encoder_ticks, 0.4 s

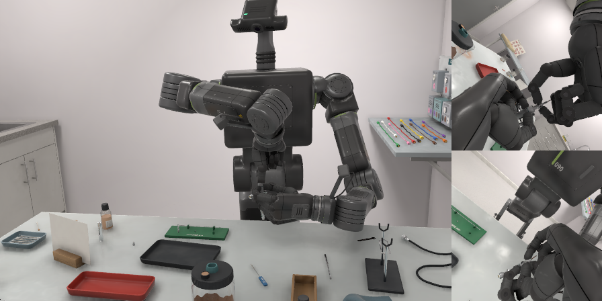R joints 100 5 -104 56 137 -111 -124, 435 -38 188, -7 -3 -100, -100 5 7, 1, tips 17 34 106, 19 55 108, 6 45 63, -10 43 56, -22 42 51. L joints 33 10 -27 74 118 -71 15, 434 -47 173, -67 -72 18, -73 68 0, 0, tips 18 -35 106, 19 -55 108, 7 -45 63, -10 -43 56, -22 -42 51. Torso joints 367. Base. Camera 1378 -68 502, -97 -5 -24, -4 100 -4
3182,2110,869,2680,3604,779,641,1,17,34,106,19,55,108,6,45,63,-10,43,56,-22,42,51,2428,2161,1743,2896,3386,1235,2217,0,18,-35,106,19,-55,108,7,-45,63,-10,-43,56,-22,-42,51,367,0,0,2048

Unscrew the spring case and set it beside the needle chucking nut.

3196,2306,882,2904,3650,1133,1088,8,17,30,107,18,63,108,6,43,70,-10,41,62,-21,40,55,2426,2160,1743,2891,3386,1233,2211,0,21,-55,94,24,-34,90,7,-45,63,-10,-42,57,-22,-42,51,370,0,0,2048
